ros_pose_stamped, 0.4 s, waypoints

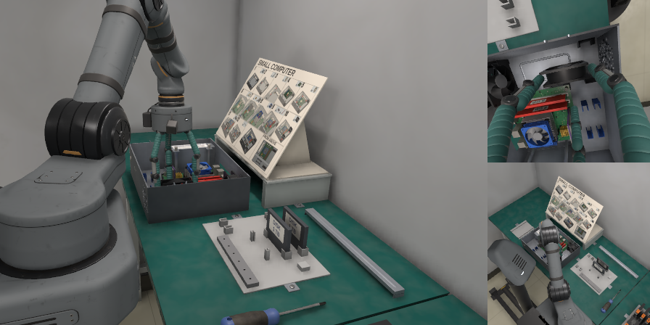R 315 431 67, 0 -12 -99, -86 -50 7, 94. Base. Camera 103 -518 491, 37 86 -35, 93 -37 5
pose: {position: {x: 0.3149, y: 0.4312, z: 0.0670}, orientation: {x: 0.865, y: -0.498, z: 0.029, w: 0.054}}
gripper: {position: 0.0939}
base: {forward: 0.0000, left: 0.0000, turn_left: 0.000}

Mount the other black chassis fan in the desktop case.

pose: {position: {x: 0.3149, y: 0.4311, z: 0.0672}, orientation: {x: 0.865, y: -0.498, z: 0.029, w: 0.055}}
gripper: {position: 0.1089}
